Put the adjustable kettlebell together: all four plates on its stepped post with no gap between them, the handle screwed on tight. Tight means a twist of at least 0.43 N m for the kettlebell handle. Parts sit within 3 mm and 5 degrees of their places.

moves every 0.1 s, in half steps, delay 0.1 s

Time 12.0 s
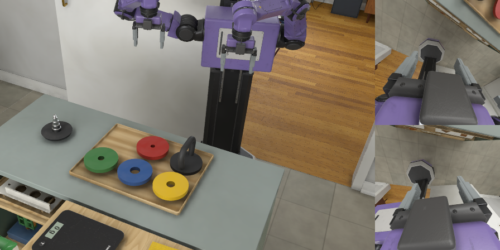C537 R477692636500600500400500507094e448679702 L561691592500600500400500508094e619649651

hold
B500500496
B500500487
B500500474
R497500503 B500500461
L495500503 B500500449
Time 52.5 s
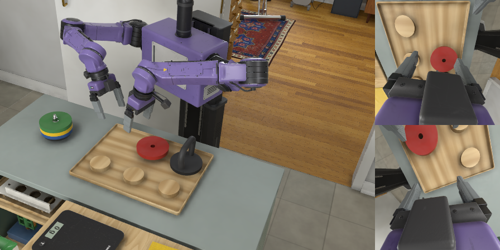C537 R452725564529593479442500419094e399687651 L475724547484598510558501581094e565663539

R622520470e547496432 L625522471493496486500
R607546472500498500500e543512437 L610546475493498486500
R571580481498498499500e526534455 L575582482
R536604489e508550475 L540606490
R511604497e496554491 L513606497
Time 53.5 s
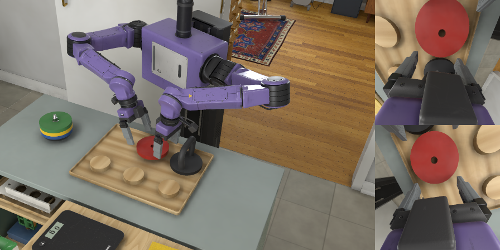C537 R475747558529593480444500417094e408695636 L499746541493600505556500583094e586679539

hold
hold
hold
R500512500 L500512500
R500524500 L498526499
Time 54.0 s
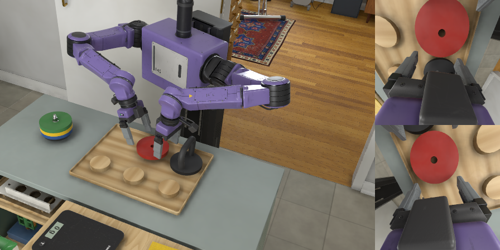C537 R474747558529593480444500417094e408695636 L499746541493600505556500583094e586679539

R500534500 L498534499
R500534500 L498534499
R505526497 L497526503
R507518496 L495518505
R507508496 L494508507
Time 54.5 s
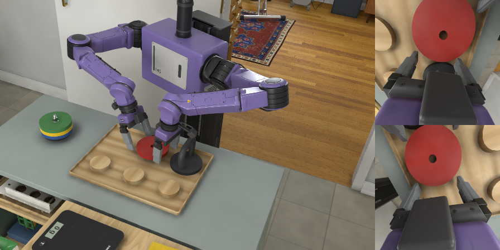C537 R475753557529593480444500417094e408697636 L499753541493600505556500583094e585680538

hold
hold
R500500500500500500482 L500500500500500500482
L500500500
hold
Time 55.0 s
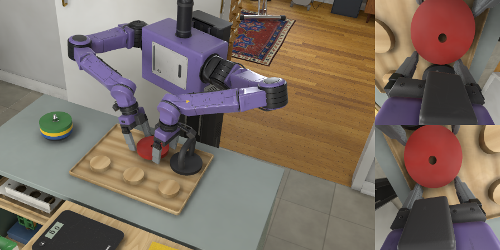C537 R475754557529594480444500417077e408698635 L498753541493600504557500582083e584680537

hold
hold
R511500497 L490500506
R514500493 L487500509
R516500494 L485500509
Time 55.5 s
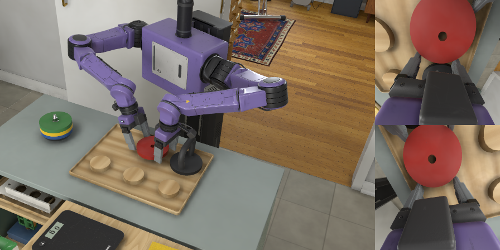C537 R475754557528594480443500418077e408697635 L499753541494600504556500583079e584680537

hold
R516500494
hold
hold
R516488494497500495490e503506497 L487488509505498505490
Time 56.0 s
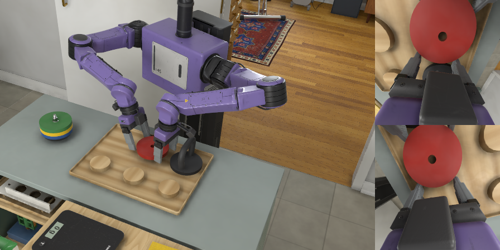C537 R475754557527594481444500417077e409697634 L498753541495600503557500582079e582679537

R516472494497500495490e503502497 L487472509
R519444492498500493500 L485444511e509492506
R520416495 L486416513504500507500e512486509
R519388497 L486388515
R511372499496498493508 L479372515
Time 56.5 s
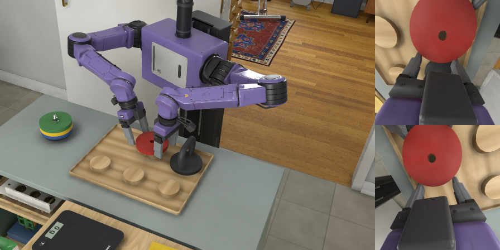C537 R474746557527595482443500418072e409694634 L498745540496600503556500583075e583677538

R482376506 L451378520507500512500
R447398513e475470539 L418400528509500515500
R413434523e456496559 L383434538510500517500
R392464528e450514565 L361464542512500518500
R382484531e448522571 L352484546511500520500
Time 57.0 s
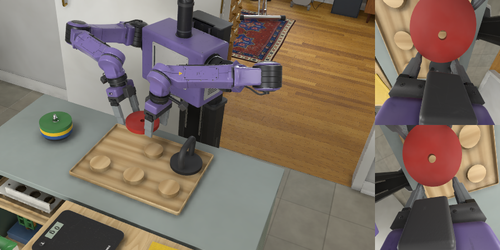C537 R462726560527594481443500418072e406685641 L487725543492600506556500583074e577666541

R380492531e455520571 L352492546513500522500
R383494529e459524570 L352492546513500522500
R382494531e466520566 L352492546513500522500
R382494531e472520561 L351492548513500522500
R380496531e477518556 L349492548513500522500
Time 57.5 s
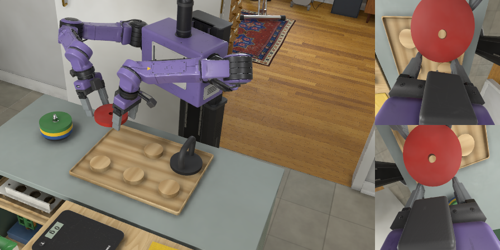C537 R433725567528594482443501418072e397688656 L458725551484598512556499583074e553660540

R380496531e482518547 L349492548513500522500
R383494529e485518542 L352492546513500520500
R383494529 L352492546513500520500
R383494529 L351492548513500522500
R383494529 L351492548513500522500e392544534
